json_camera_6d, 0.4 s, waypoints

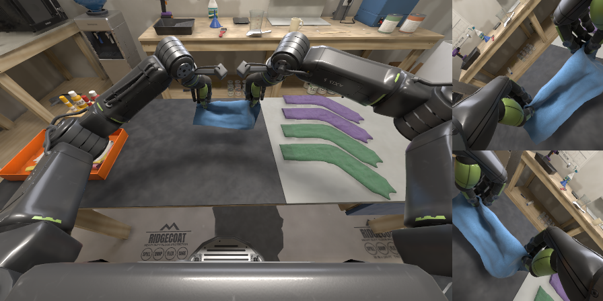R 92 -169 547, -1 61 80, -31 -76 57, 0, tips 16 44 122, 22 55 125, 4 54 124, -13 50 122, -27 52 110. L -75 -169 555, 0 60 80, -24 78 -58, 0, tips 16 -41 123, 21 -55 126, 4 -52 125, -13 -47 122, -28 -50 109. Base. Head 0 52. Camera 494, 0 -61 -79
{"right": {"position": [0.092, -0.169, 0.547], "rotation": [-0.950, 0.242, -0.198, -0.312, -0.758, 0.573], "gripper": 0.000, "thumb": [0.016, 0.044, 0.122], "index": [0.022, 0.055, 0.125], "middle": [0.004, 0.054, 0.124], "ring": [-0.013, 0.050, 0.122], "little": [-0.027, 0.052, 0.110]}, "left": {"position": [-0.075, -0.169, 0.555], "rotation": [0.972, 0.188, -0.142, -0.235, 0.778, -0.582], "gripper": 0.000, "thumb": [0.016, -0.041, 0.123], "index": [0.021, -0.055, 0.126], "middle": [0.004, -0.052, 0.125], "ring": [-0.013, -0.047, 0.122], "little": [-0.028, -0.050, 0.109]}, "base": [0.000, 0.000, 0.000], "head": [0.000, 0.909]}

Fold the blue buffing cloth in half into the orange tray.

{"right": {"position": [0.052, -0.129, 0.509], "rotation": [-0.953, 0.231, -0.198, -0.304, -0.760, 0.575], "gripper": 0.000, "thumb": [0.017, 0.054, 0.118], "index": [0.021, 0.046, 0.122], "middle": [0.004, 0.053, 0.123], "ring": [-0.013, 0.051, 0.122], "little": [-0.027, 0.052, 0.110]}, "left": {"position": [-0.116, -0.127, 0.517], "rotation": [0.970, 0.193, -0.145, -0.241, 0.776, -0.582], "gripper": 0.000, "thumb": [0.017, -0.054, 0.118], "index": [0.020, -0.045, 0.122], "middle": [0.005, -0.049, 0.124], "ring": [-0.013, -0.047, 0.122], "little": [-0.028, -0.051, 0.109]}, "base": [0.000, 0.000, 0.000], "head": [0.002, 0.909]}
